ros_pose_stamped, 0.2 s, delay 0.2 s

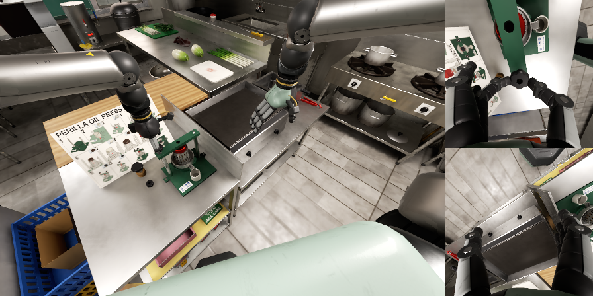R 514 -302 332, 0 0 -100, 0 100 0, 126, tips 0 -75 145, 23 74 147, 0 74 147, -23 74 147. L 581 134 240, -1 1 -100, -97 -23 1, 26, tips 0 24 144, 23 -78 145, 0 -20 145, -23 -78 145. Base. Camera 130 -19 727, 61 -15 -78, -24 -97 0
right_pose: {position: {x: 0.5140, y: -0.3017, z: 0.3321}, orientation: {x: 0.000, y: -1.000, z: 0.000, w: 0.001}}
right_gripper: {position: 0.1261}
right_thumb: {thumb_x: 0.0000, thumb_y: -0.0753, thumb_z: 0.1451}
right_index: {index_x: 0.0230, index_y: 0.0736, index_z: 0.1467}
right_middle: {middle_x: 0.0000, middle_y: 0.0736, middle_z: 0.1467}
right_ring: {ring_x: -0.0230, ring_y: 0.0736, ring_z: 0.1467}
left_pose: {position: {x: 0.5810, y: 0.1344, z: 0.2403}, orientation: {x: 0.785, y: -0.620, z: -0.008, w: 0.000}}
left_gripper: {position: 0.0259}
left_thumb: {thumb_x: 0.0000, thumb_y: 0.0238, thumb_z: 0.1437}
left_index: {index_x: 0.0230, index_y: -0.0781, index_z: 0.1451}
left_middle: {middle_x: 0.0000, middle_y: -0.0198, middle_z: 0.1454}
left_ring: {ring_x: -0.0230, ring_y: -0.0776, ring_z: 0.1450}
base: {forward: 0.0000, left: 0.0000, turn_left: 0.000}

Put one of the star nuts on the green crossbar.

right_pose: {position: {x: 0.5138, y: -0.3015, z: 0.3323}, orientation: {x: 0.000, y: -1.000, z: 0.000, w: 0.000}}
left_pose: {position: {x: 0.5810, y: 0.1346, z: 0.2292}, orientation: {x: 0.790, y: -0.613, z: -0.004, w: -0.002}}
left_gripper: {position: 0.0114}
left_thumb: {thumb_x: 0.0000, thumb_y: 0.0002, thumb_z: 0.1340}
left_index: {index_x: 0.0230, index_y: -0.0783, index_z: 0.1447}
left_middle: {middle_x: 0.0000, middle_y: 0.0144, middle_z: 0.1283}
left_ring: {ring_x: -0.0230, ring_y: -0.0777, ring_z: 0.1450}
base: {forward: -0.0001, left: -0.0001, turn_left: 0.000}
